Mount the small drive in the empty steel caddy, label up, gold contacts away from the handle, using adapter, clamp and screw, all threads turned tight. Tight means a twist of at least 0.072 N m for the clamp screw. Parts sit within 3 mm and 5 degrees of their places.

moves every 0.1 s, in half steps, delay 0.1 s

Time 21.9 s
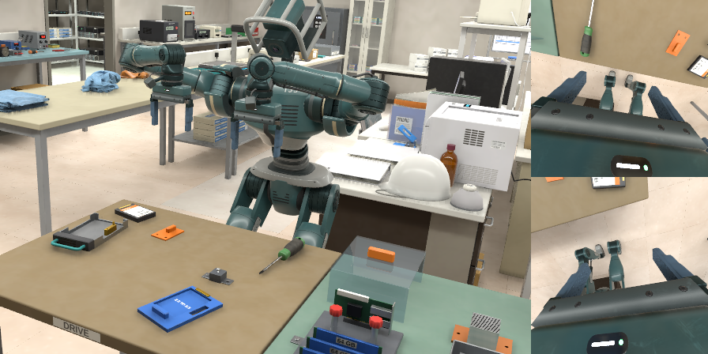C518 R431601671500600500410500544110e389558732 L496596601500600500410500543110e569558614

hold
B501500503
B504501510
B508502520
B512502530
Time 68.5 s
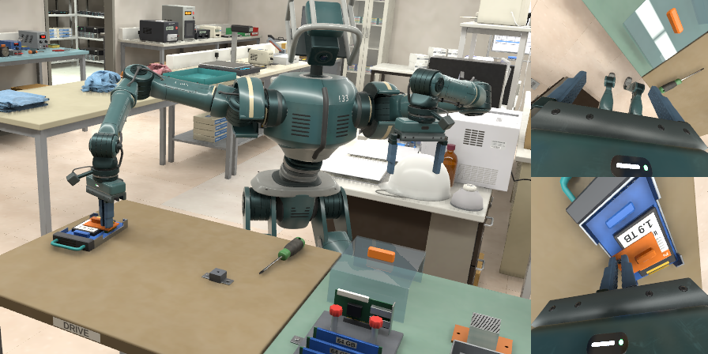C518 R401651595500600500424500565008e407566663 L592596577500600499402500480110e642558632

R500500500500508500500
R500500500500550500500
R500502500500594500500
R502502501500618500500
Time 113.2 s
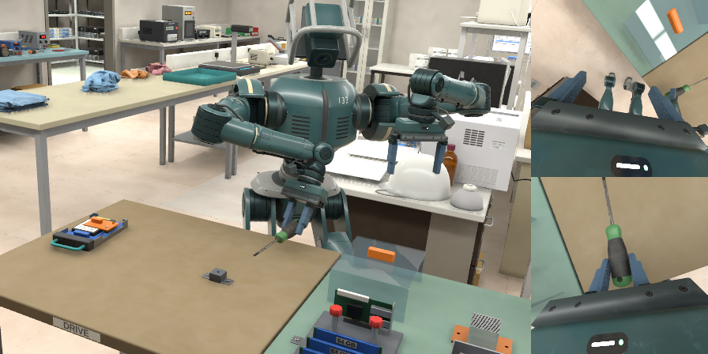C518 R523646585470585456417500556032e468577590 L593596577500600500402500479110e642558632

R504548499
R502536501
R502524501
R500514500
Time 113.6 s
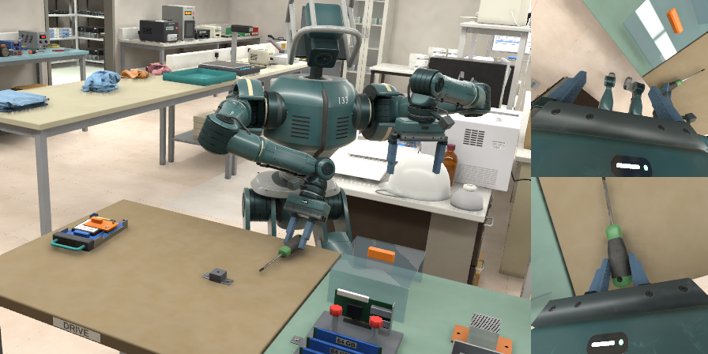C518 R524655585471584455416500554032e473583589 L592596577500600499402500480110e642558632

hold
R500502500
hold
hold
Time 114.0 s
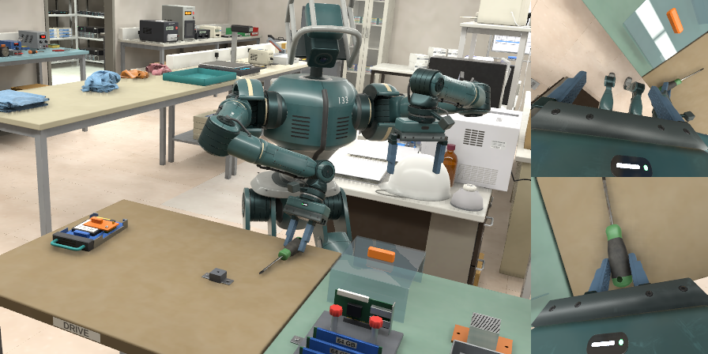C518 R524656585471584454416500554032e473584589 L592596577500600499402500479110e642558632

R500502500500500500514
hold
hold
hold
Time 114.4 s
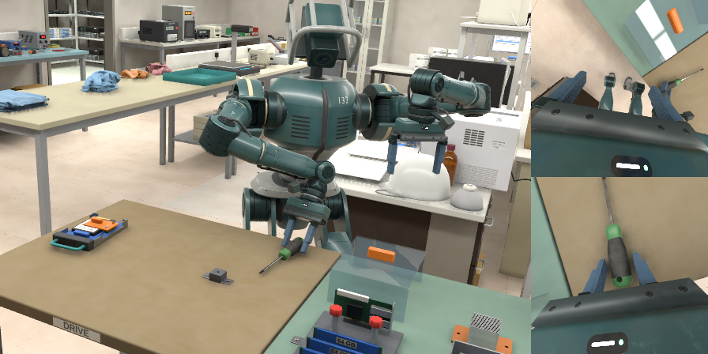C518 R524656585470584454416500554046e474584589 L592596577500600500402500479110e642558632

R500488500501500498508
R500470500
R500450500
R500432500e495450503
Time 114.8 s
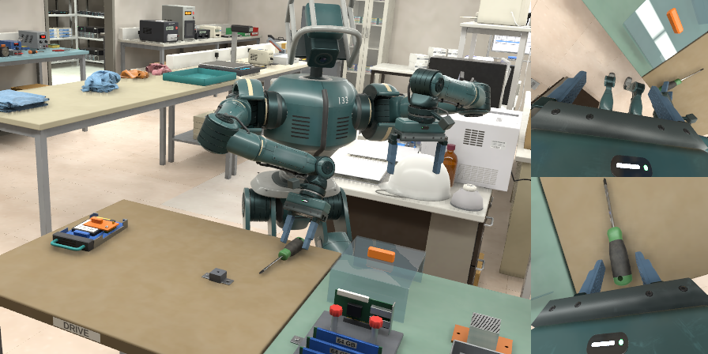C518 R524652585471584455416500554054e473583589 L592596577500600500402500479110e642558632

R498418499499500502540e496436505
R500414500499500502540e493420508
R500428500502500501540e498432512
R500448500500500500538e497454510
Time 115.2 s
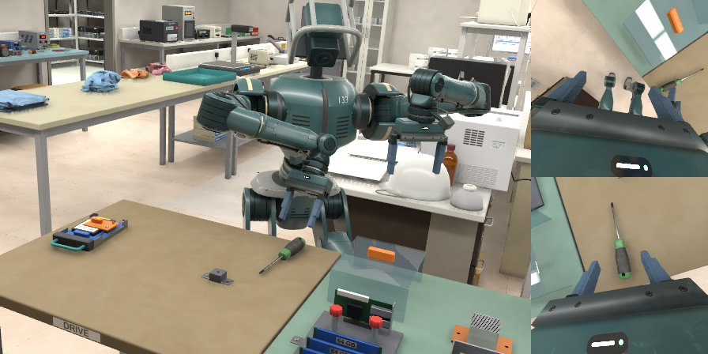C518 R524635585471584454416500554077e471570590 L592596577500600500402500479110e642558632

R500470500500500500500e496478505
hold
hold
hold
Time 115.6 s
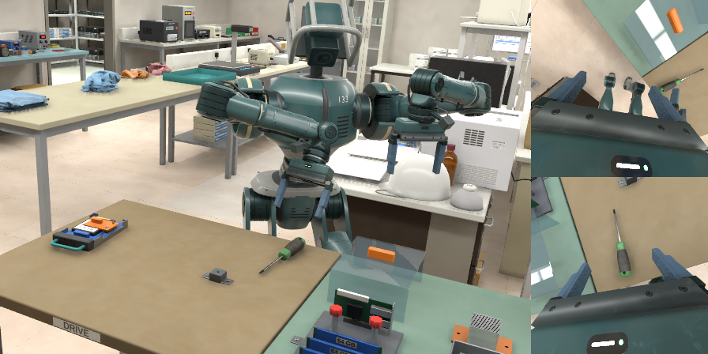C518 R524630585471584455416500554110e471563591 L592596577500600499402500479110e642558632

hold
hold
hold
hold
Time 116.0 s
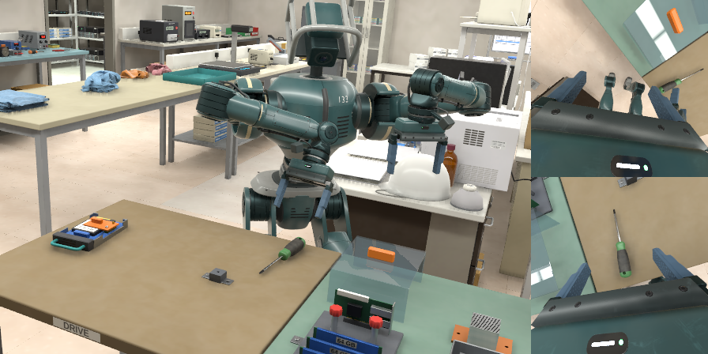C518 R524630585471584455416500554110e471563591 L592596577500600500402500479110e642558632

hold
hold
hold
hold
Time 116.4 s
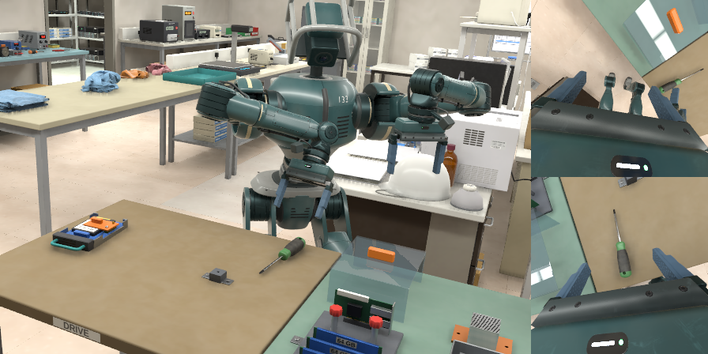C518 R524630585471584455416500554110e471563591 L592596577500600499402500479110e642558632

done
